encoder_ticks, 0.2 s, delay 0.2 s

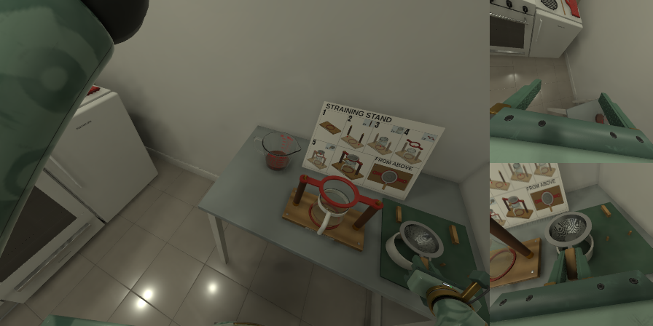R joints 50 78 -117 117 -10 -82 -21, 332 -458 109, 77 -35 -53, -40 -91 1, 17. L joints 122 -23 64 138 50 125 -108, 309 455 573, 69 28 -67, 64 -67 37, 110. Torso joints 408. Base. Head 6 47. Camera 122 8 684, 68 7 -73, 10 -100 0
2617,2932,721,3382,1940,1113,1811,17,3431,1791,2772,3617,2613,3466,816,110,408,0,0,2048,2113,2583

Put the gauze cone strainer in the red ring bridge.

2715,2841,824,3451,2308,878,1780,0,3432,1792,2772,3617,2612,3466,815,110,408,0,0,2048,2113,2582
